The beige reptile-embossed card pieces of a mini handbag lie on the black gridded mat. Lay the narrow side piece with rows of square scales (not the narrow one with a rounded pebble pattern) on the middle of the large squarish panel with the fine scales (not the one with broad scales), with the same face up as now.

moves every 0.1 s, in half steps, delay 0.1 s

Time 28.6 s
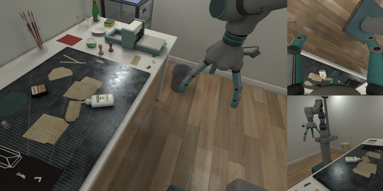C546 R570601358500600500462500407184t500394679i591553679m409553679e589486263

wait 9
R496500499t500501500i499500500m501500500
R473504502500498500500t500512500i490494500m510494500
R448510505503494500500
R427514506503492500500t500510499i491495499m509495499
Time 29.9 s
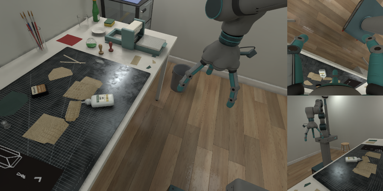C546 R566602359500600500463500407176t500402679i585549680m415549680e589486263

R414514506503492500500t500507499i491495499m509495499
R409518506503492500500t500506500i490494500m510494500
R405516507504492501500t500506500i490494500m510494500
R404518506503492502500t500506500i489494500m511494500
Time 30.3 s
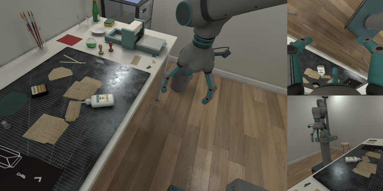C546 R547605360501600503469503405151t500412679i573542679m427542679e583488268

R405518507503490502500t500507500i490494500m510494500
R405518507504490501500t500508500i490494500m510494500
R405518507504492501500t500509500i489494500m510494500
R405520507503492502500t500509500i490494500m510494500
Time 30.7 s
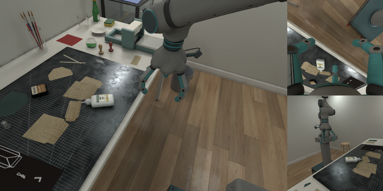C546 R523610362502600506477506403122t500423679i558534679m441534679e571493275

R405520507503490502500t500509500i490494500m510494500
R407520506504490501500t500509500i490494500m510494500
R407520506504492501500t500509500i490494500m510494500
R407520509503492502500t500512500i490494499m511494499
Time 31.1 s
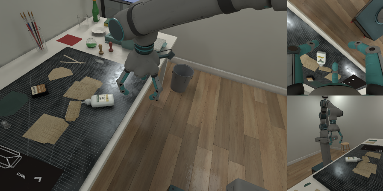C546 R504614363502600508483508402098t500433679i548527679m452528679e562498279

R407522509503490502500t500512500i491495495m510495495
R407524506504490501500t500512500i496498499m504498499
R407524506504492501500t500512499i497498497m503498497
R407524509503492502500t500505498i498499499m501499499
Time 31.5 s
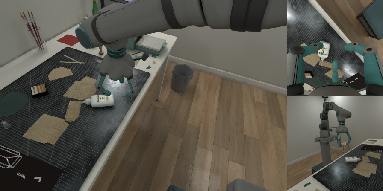C546 R483619365501599510490510401074t500448679i539522676m462522676e550506283

R407526509505490504500t500501499i494496496m506496496
R408528507506490502500t500505496i500500499m500500499
R410528508504492501500t500506499i498499499m502499499
R411532507504492501500t500504497i502501500m498501500
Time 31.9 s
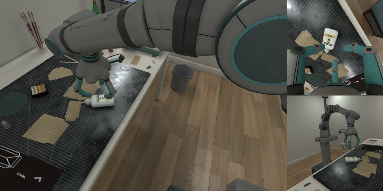C546 R459626367500599513498513401063t500457675i535520674m465520674e534523288

R411532507504490501500
R418534507503490502500
R428536508503492502500
R438536505503494502500
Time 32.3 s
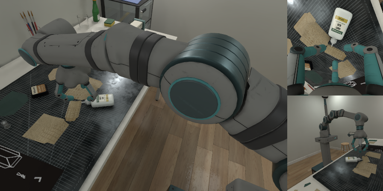C546 R443633368500599515504515401064t500457674i536521673m464521673e525537289

R451536505503494502500
R464534505
R476534502502496501500
R489524501
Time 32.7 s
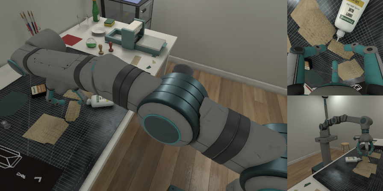C546 R433642369499599517508517402065t500458674i536521673m464521673e517559291

hold
R499500502
hold
hold
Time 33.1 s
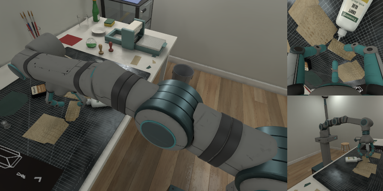C546 R432643369498599517508517402065t500458674i536521673m464521673e517560291

R500508497
R501522493
R502534494
R501536498
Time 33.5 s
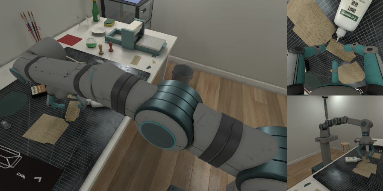C546 R432648368498599517508517402065t500458674i536521673m464521673e517560290

R500534500
R500524500
R500516500
Ri501501501m499501501
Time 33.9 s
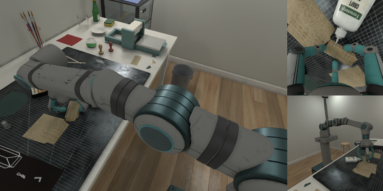C546 R432651368498599517508517402063t500458674i536520673m465520673e516563291

Ri501502502m498501502
hold
Rm497501502
Ri501503502
R503512500i501503503m496502502
hold
Ri502504503m496502502
Rm496502502
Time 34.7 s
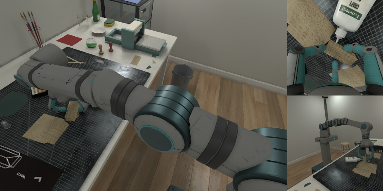C546 R432651368498599517509517402063t500458674i535520674m464521674e516563291

hold
Rt500501499i502503501m498501500
Rt500503497i501501500m499500500
Rt500503500i498499499m503498499
Rt500502499i497498498m504498498
Rm504498498
Rt500501499
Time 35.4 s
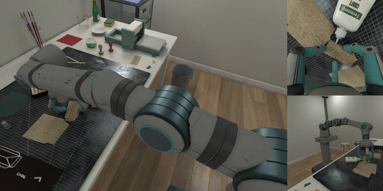C546 R432652368498599517508517402057t500461672i533518671m467519671e516564291

Rt500501499i499500499m501500499
Rt500501499i499500499m501500499
Rt500501498m502500498
R500506500t500501498i498500498
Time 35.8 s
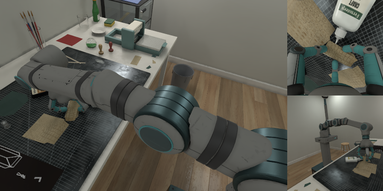C546 R432652368498599517508517402055t500462670i533518670m467518670e516563291

R500506500i498500499
R500506500i498500499
Rm501500499
hold
